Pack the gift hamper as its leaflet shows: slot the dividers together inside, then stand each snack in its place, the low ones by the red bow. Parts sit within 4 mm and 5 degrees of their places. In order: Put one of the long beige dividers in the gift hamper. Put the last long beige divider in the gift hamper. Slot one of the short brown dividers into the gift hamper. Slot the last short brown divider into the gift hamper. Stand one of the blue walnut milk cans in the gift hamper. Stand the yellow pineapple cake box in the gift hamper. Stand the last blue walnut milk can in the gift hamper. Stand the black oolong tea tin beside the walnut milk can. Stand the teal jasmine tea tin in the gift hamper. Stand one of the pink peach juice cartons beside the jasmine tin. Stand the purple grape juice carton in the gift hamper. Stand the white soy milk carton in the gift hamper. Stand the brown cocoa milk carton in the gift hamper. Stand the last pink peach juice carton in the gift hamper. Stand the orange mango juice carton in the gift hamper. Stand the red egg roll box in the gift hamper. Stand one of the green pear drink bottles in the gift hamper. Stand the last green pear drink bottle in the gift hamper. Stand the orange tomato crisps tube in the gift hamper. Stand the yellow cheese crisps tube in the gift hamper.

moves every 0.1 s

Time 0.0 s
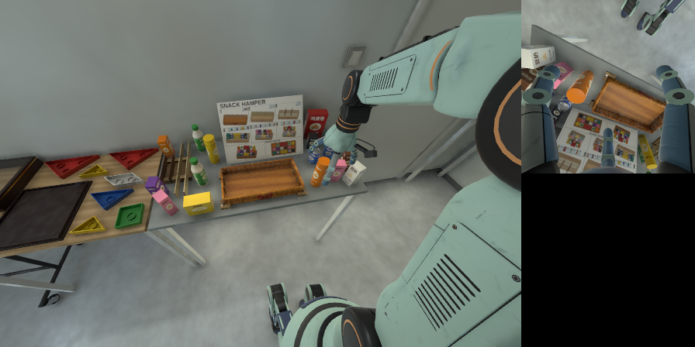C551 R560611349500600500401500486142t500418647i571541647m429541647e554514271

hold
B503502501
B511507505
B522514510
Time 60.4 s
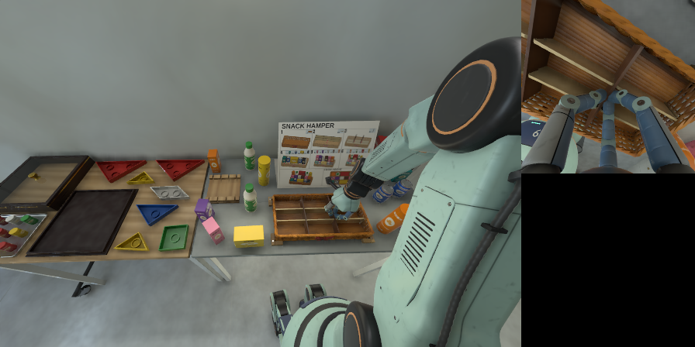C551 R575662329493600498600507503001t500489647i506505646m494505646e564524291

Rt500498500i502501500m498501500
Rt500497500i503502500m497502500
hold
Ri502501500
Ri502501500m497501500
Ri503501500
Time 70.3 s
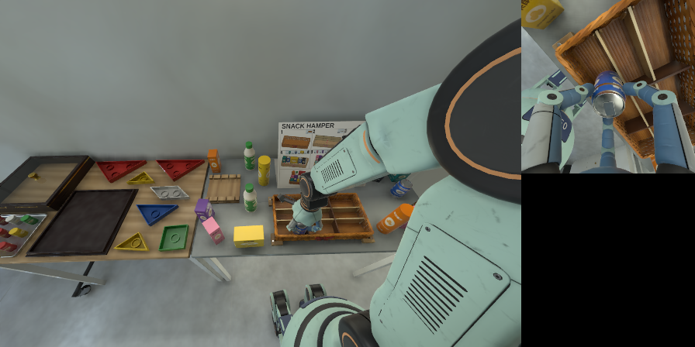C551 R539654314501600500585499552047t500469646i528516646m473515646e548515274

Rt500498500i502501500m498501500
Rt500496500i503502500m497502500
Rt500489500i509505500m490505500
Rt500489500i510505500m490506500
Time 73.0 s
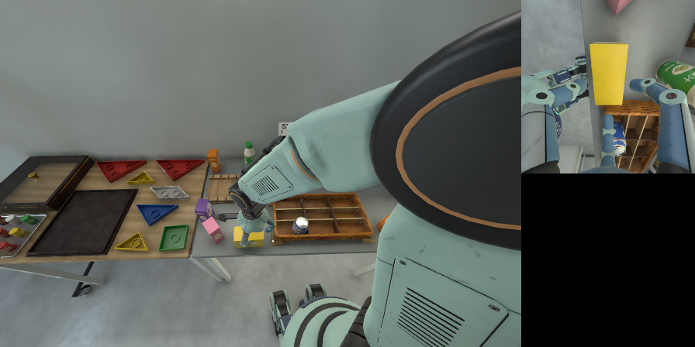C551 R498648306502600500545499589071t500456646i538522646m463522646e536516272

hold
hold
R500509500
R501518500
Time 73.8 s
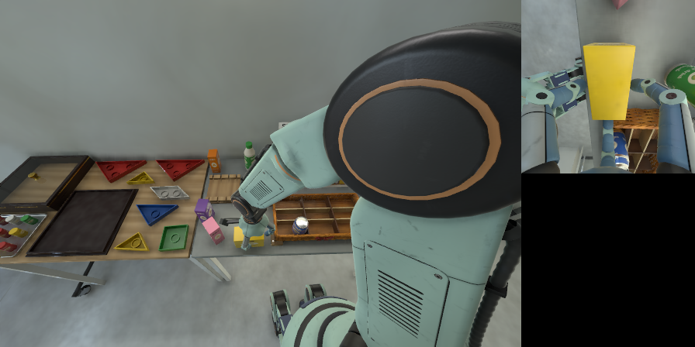C551 R498657306501600499545500589071t500456646i538522646m463522646e531520278

hold
Rt500505500i496498500m504498500
hold
Ri496498500m504498500
Rt500505500i496498500m504498500
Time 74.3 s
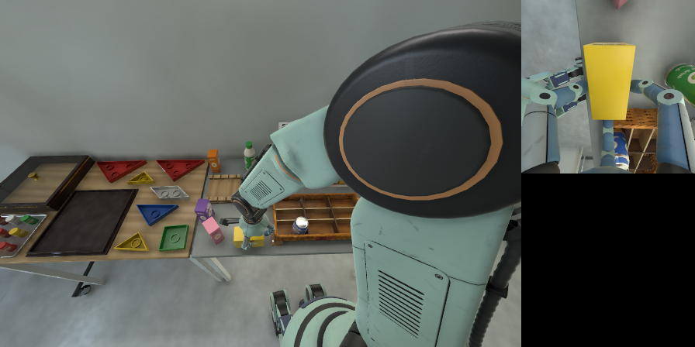C551 R498657306501600499545500589063t500461646i535520647m466520647e531520278

Ri496498500m504497500
Rt500504500i501500500m504497500
Ri496498499m504498499
Rt500508498i489493497m511494497
Rt500513496i480488494m518490494
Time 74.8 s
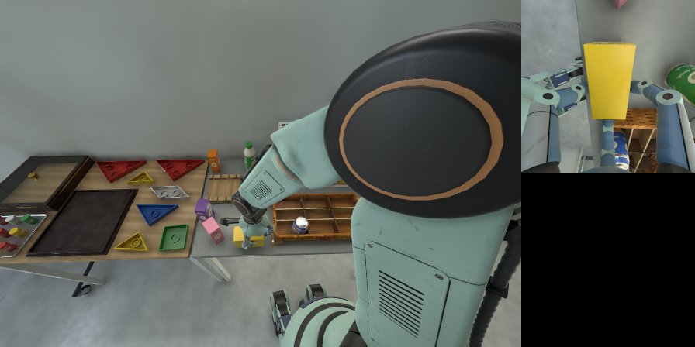C551 R498657306501600499545500589057t500464647i533519646m469518646e531520278

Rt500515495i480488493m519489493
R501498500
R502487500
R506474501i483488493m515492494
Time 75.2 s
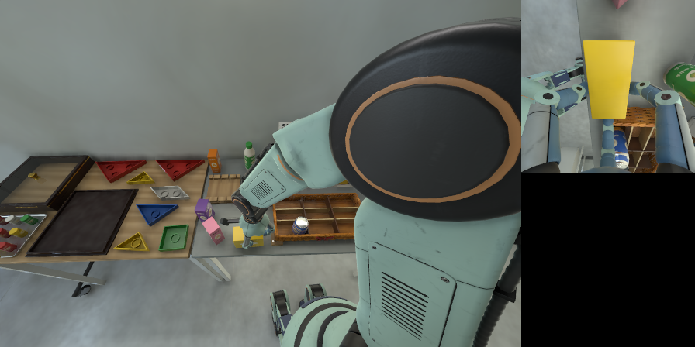C551 R498654306501600499545500589053t500465646i531519646m472516646e532519276

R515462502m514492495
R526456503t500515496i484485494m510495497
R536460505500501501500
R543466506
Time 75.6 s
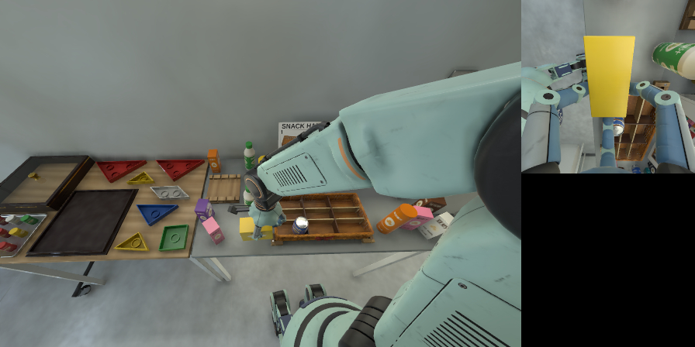C551 R509638308500600500545500589050t500465646i530519646m475515645e546512263

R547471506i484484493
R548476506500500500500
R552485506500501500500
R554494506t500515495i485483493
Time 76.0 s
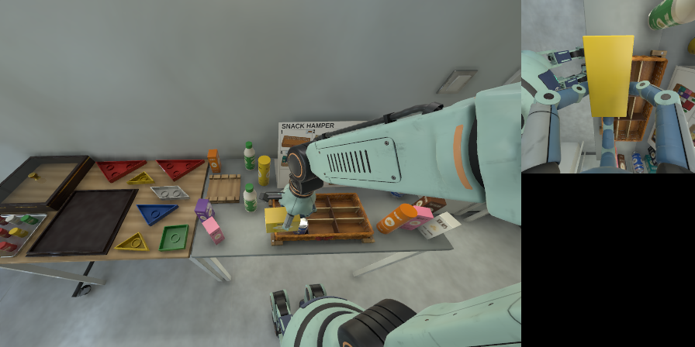C551 R529628310498600500546501589050t500465646i531519646m475515645e555509250

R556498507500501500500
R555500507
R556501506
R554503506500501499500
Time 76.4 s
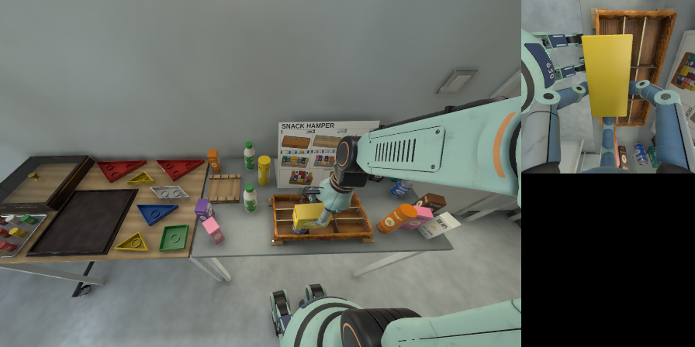C551 R554627313497600500547502588050t500465646i531518646m475515645e553509248

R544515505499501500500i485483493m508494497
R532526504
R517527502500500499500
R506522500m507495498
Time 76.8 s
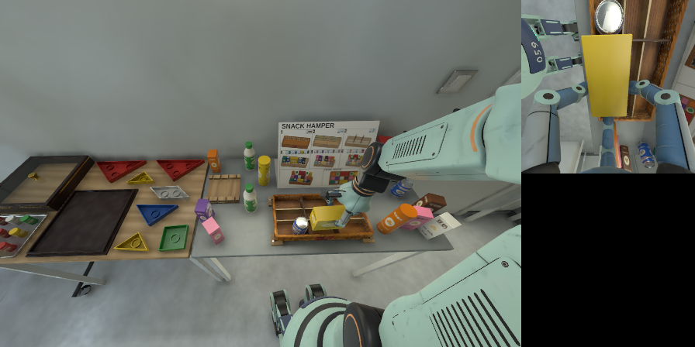C551 R568636315496600499548503588050t500465646i531518646m475515645e554510259

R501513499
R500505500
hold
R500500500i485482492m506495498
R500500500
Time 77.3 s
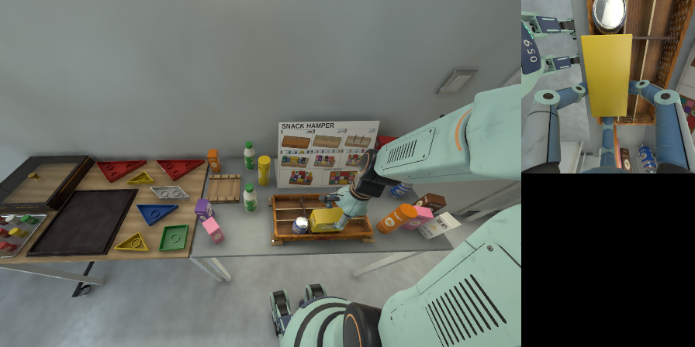C551 R568640315497600499548502588051t500465646i532517646m475515645e555511262

hold
Rt501515495i485483493m505496498
hold
R500500500
R500501500500501501500t501516495i484482492m504496499
R501503501500502502500
R501503501499502502500
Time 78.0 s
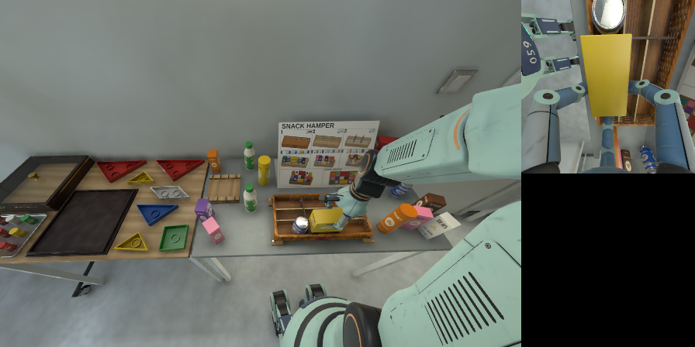C551 R568640315495600499549503587051t500464646i532517646m475514645e555511263

R500502501
R500504500500501500500
R500507499t501516495m503496499
R500507499
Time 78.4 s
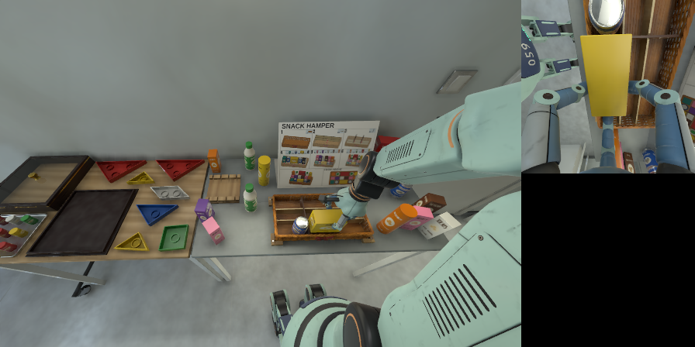C551 R568643315495600499550504586051t500464646i532517646m475514646e556512265

R500506499
R500508499
R500511499
R500514500
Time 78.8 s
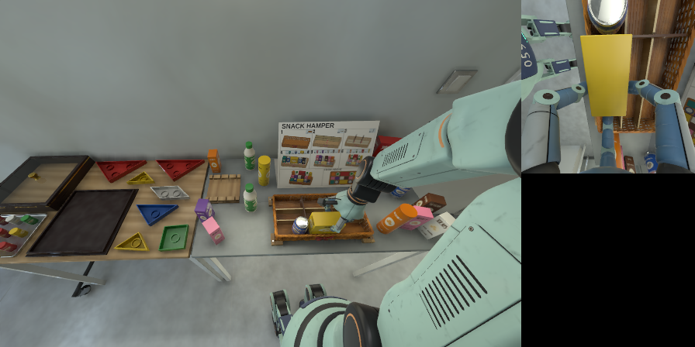C551 R568646315495600499550504586051t500464646i531517646m475514646e557513269

R500517501
R500517501
R500514500
R500509500
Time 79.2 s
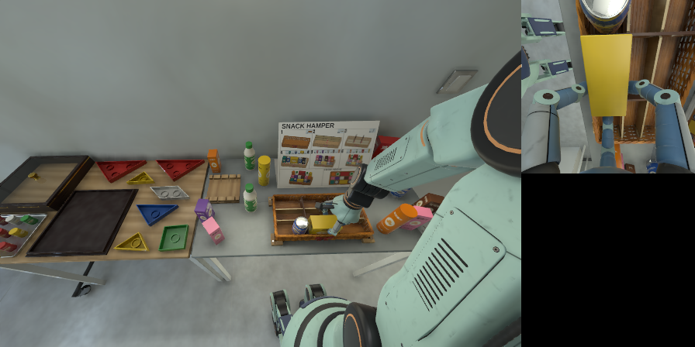C551 R568654315495600499550504586051t500464646i531517646m475514646e558516276

R500505500
hold
Rt501516495i485483493
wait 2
Rt500508498i492492497m501498499
Rt500499500i499500500m501500500
Rt500498500i502501500m498501500
Rt500496500i504501500m496502500
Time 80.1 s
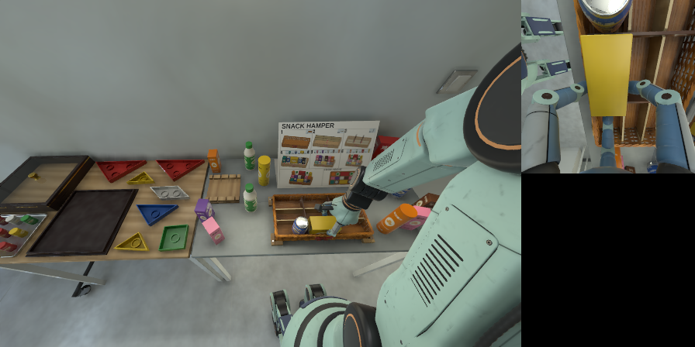C551 R568655315495600499550504586054t500462647i532519646m474515646e559516277

Rt500494500i506503500m489506500
Rt500493500i506503500m490506501
Rt500497500i502502500
Rt500501500
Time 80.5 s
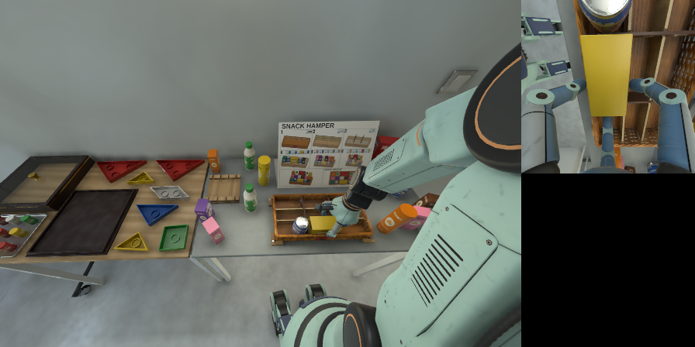C551 R568655315495600499550504586070t500456646i538521646m464520646e559516277

Rt500502500
Rt500501500
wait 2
R500487500
R504474502
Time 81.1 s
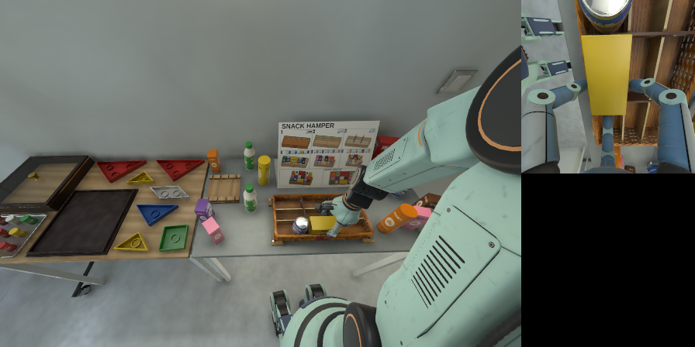C551 R568653315495600499550504586069t500457647i537521646m463521647e558515275

R520475509
R536483518
R546491523500500499500
R550496525
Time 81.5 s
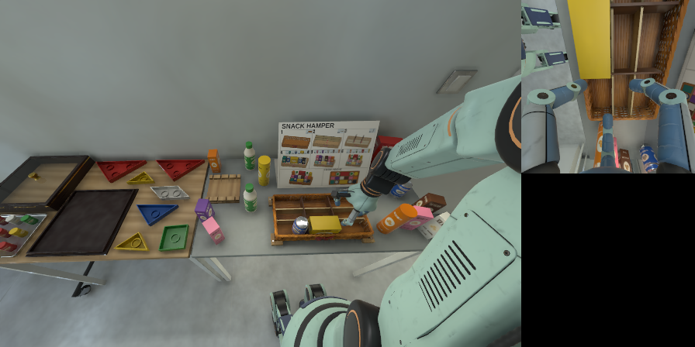C551 R582644322495600499550503586069t500457647i537521646m463521647e561515274

R549499524500501498500
R550500524
R550500524
R550499524500500498500
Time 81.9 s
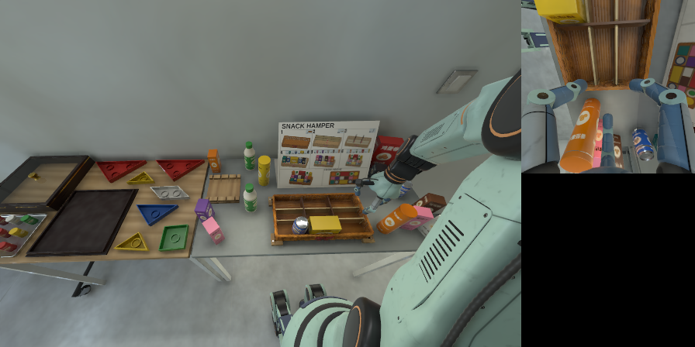C551 R604644333496600499551503586069t500457647i537521646m463521647e571521283

R550499525
R549499525
R548500524501501498500
R550500524
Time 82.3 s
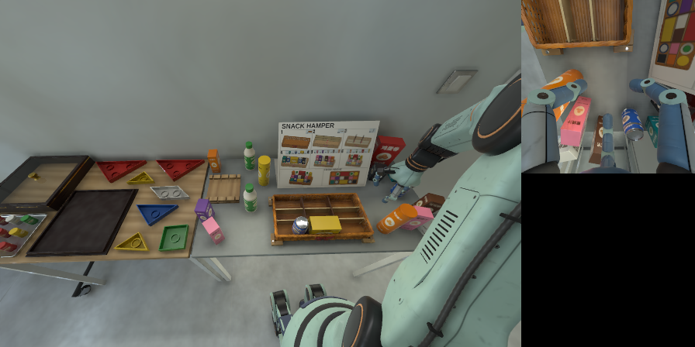C551 R626643344497600499551502586069t500457647i537521646m463521647e583529292

R549499524500500498500
R549499524500500498500
R548500524501501498500
R543501521
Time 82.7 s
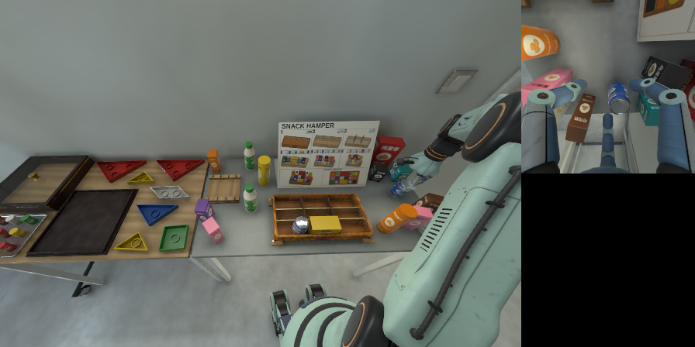C551 R647642355499600499552501585069t500457647i537521646m463521647e595542299

R530506515
R517511509
R508509504
hold
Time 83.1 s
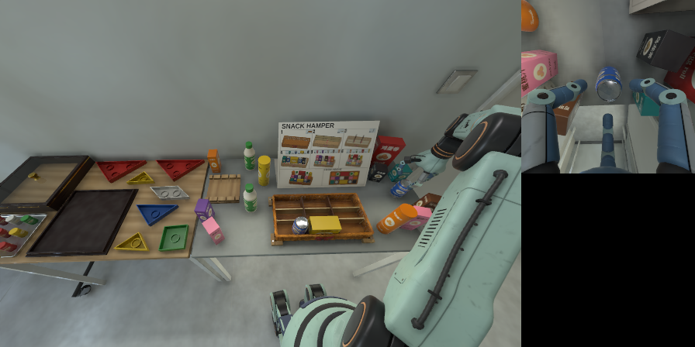C551 R657646360499600499552501585069t500457647i537521646m463521647e602551302

hold
R500500500500500499500
hold
hold
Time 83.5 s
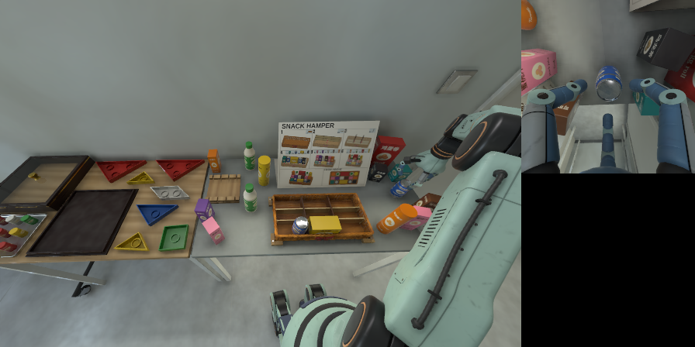C551 R657646360500600499552500585069t500457647i537521646m463521647e602551303

R500510500t500504500i496498500m503498500
R500519500m505498500
R500522500m503499500
R501519500501500500500t500505499i494497499m506497499
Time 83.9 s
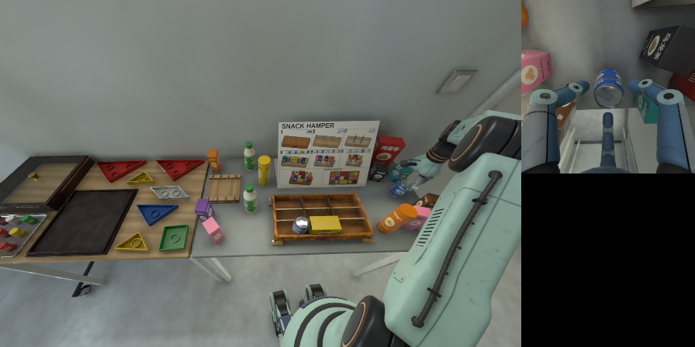C551 R657652360500600499552500585062t500461647i534520646m467519647e603553304

R500512500t500501500i499500500m501500500
Rm499500500
Ri502501501
hold
Rt500505500i496497500m504498500
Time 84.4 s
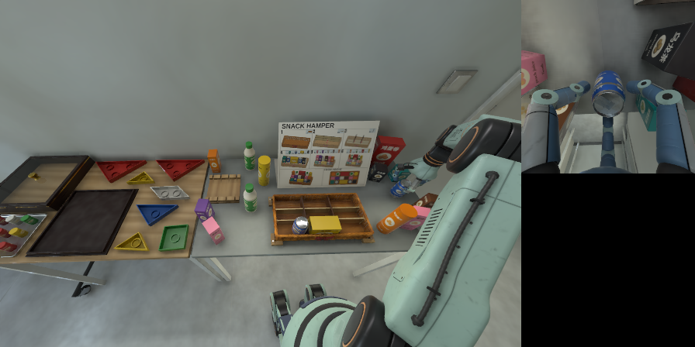C551 R657655360500600500552500585060t500462646i533520647m467519646e603554304

hold
Rt500505500
Rt500505500i496498500m504498500
Rt500505500i496498500m504498500
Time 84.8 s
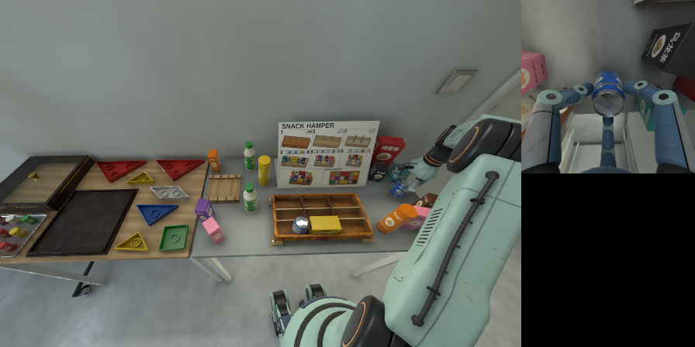C551 R657655360500600500552500585049t500468647i529517647m472516647e603554304

Rt500499500i500501500m504498500
Rt500503499i496498499m504498499
Rt500508497i490494496m510494496
Rt500514496i483490494m515491494
Rt500514495i483490493m516491493
R499498499
R496488497
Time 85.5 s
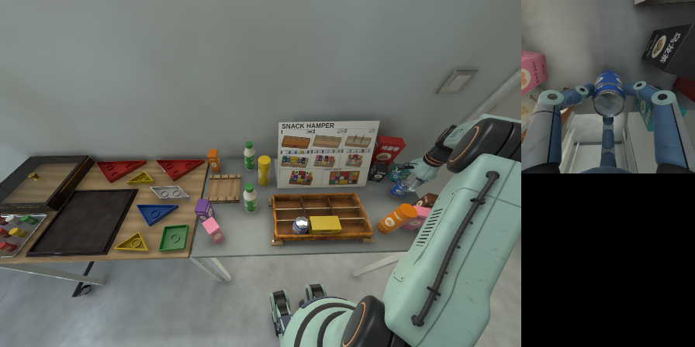C551 R657655360500600500552500585046t500470646i528516646m473516646e603554304

R490478494m515491494
R475477485
R461481477500499500500
R454483474
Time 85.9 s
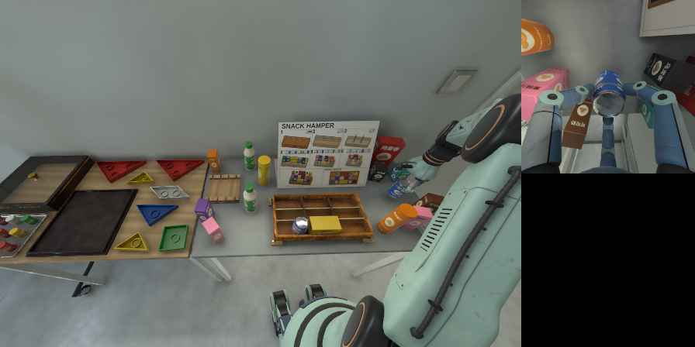C551 R644646352501600501551499586046t500470646i528516646m473515646e595541299

R454483474499499500500
R455484474499499501500
R455484473499499501500
R454484473
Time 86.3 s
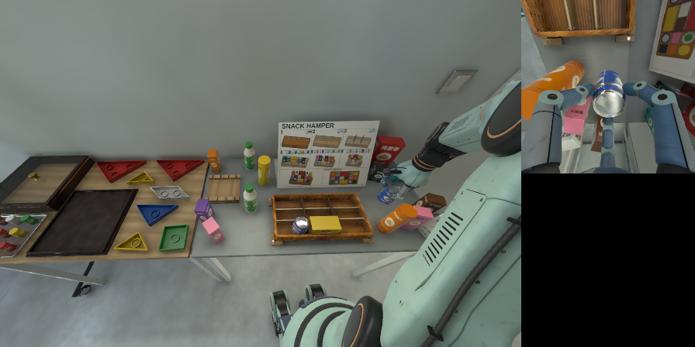C551 R624639340501600501550499586046t500470646i527516646m473515646e581526288

R454485473499499501500
R453488473
R453491473500499501500
R452493472
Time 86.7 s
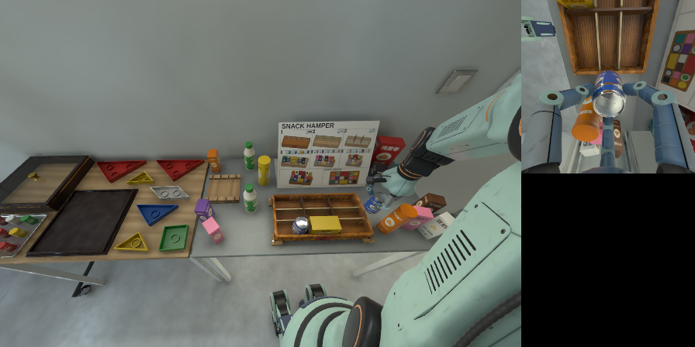C551 R604635328501600501549499587046t500470646i527516646m473515646e567516276

R454495473499499501500i484489494
R454497474
R459500477499499501500
R472507484
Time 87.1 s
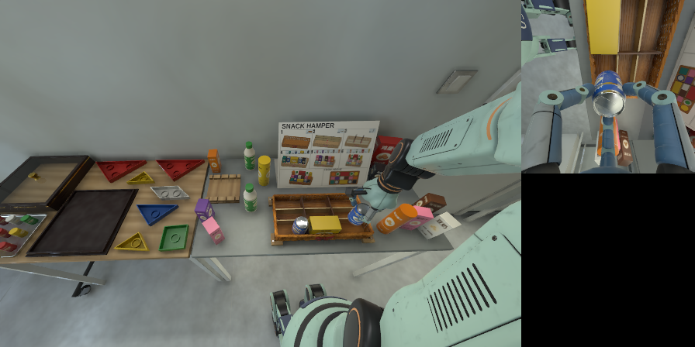C551 R585634317501600500548499588046t500470646i528516646m473515646e557511263

R487513493
R497511499
R500505500500500500500
hold
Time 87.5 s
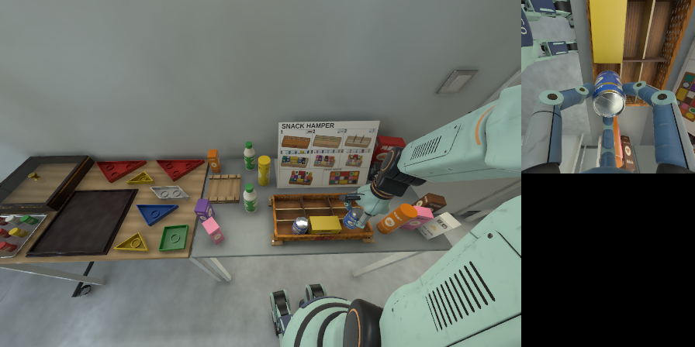C551 R584638316501600500548500588046t500470646i528516646m473516646e557512264

hold
hold
hold
R498501500
R496502500501500500500
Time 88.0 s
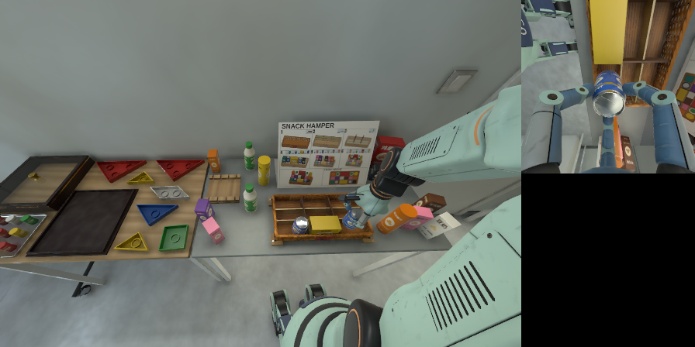C551 R583639316501600500548500588046t500470646i528516646m473516646e557512264

R497502500
R500503500
R501505500
R500507500
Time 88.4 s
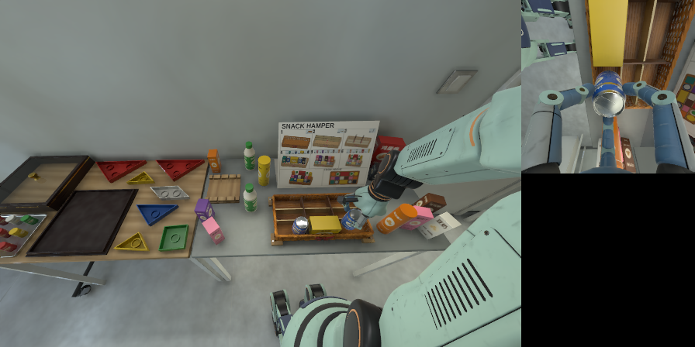C551 R583641316501600501548499588046t500470646i528516646m473516646e558512265

R499507500
R500506499
R500507499
R500510499
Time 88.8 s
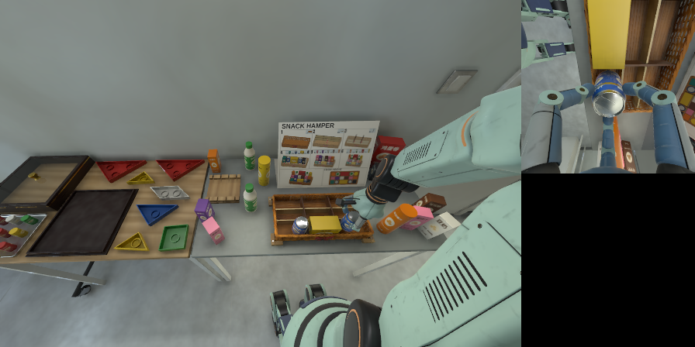C551 R583644316501600501548499588046t500470646i528516646m473516646e559513268

R500514500
R499517500
R499517501
R499514501
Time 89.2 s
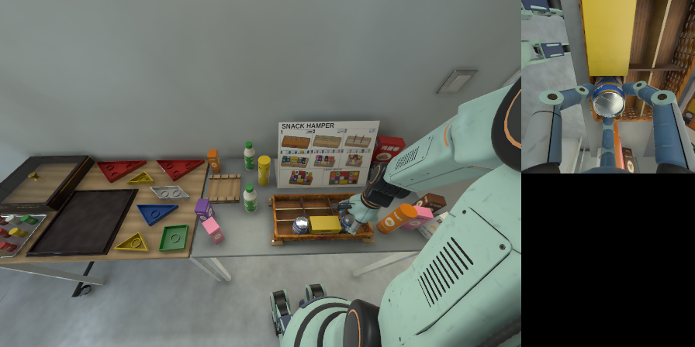C551 R582651316501600501548499588046t500470646i528516646m473516646e561515274

R500509500
R500504500
R500502500
hold
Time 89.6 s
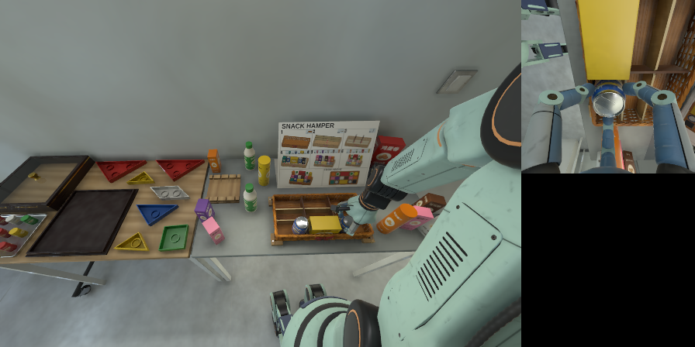C551 R582654316501600501548499588046t500470646i528516646m473516646e562516277

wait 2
Rt500506498i492494497m508496497
Rt500501500i499500500m501500500
Rt500498500i502501500m498501500
Rt500496500i503502500m496502500
Rt500489500i509505500m491505500
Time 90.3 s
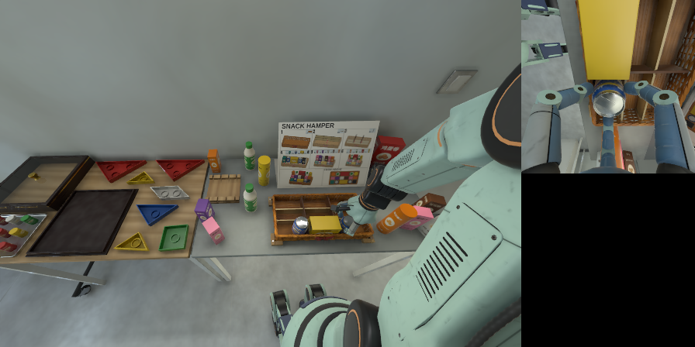C551 R582654316501600501548499588053t500466646i530518647m470517646e562516277

Rt500490500m491505500
Ri505503500m494503500
hold
hold
hold
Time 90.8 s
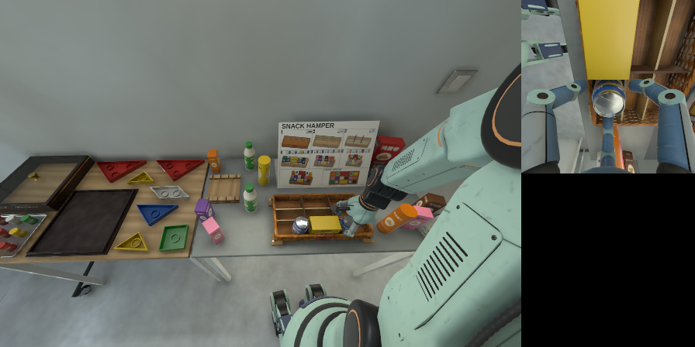C551 R582654316501600501548499588069t500457646i537521647m463521646e562516277

R500487500
R502474502
R512471513500499500500
R523473525500498500500
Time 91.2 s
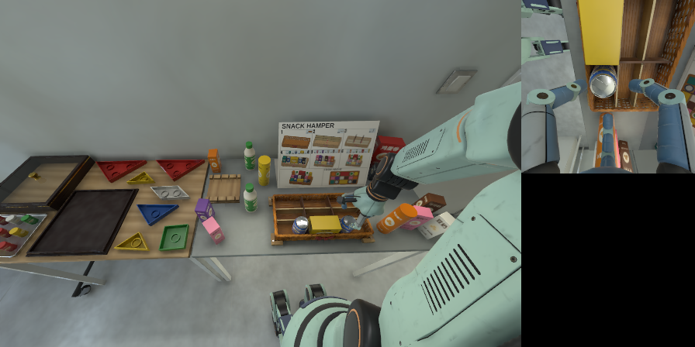C551 R586643320501600501547499588069t500457646i537521647m463521646e560514271

R531481534499497500500
R534488539499497500500
R536491540500497500500
R536491539500497500500
